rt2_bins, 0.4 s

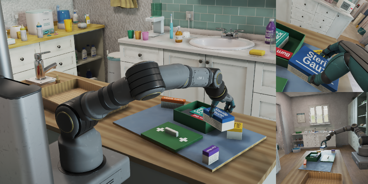R 530 -231 133, 14 30 -94, 90 -44 0, 52, tips 13 6 105, 17 71 106, 3 71 106. Base. Camera -587 -741 657, 74 58 -34, 61 -79 -3

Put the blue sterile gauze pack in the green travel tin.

0 148 141 131 128 129 70 137 128 128 128 128 128 128 128 128 128 128 128 128
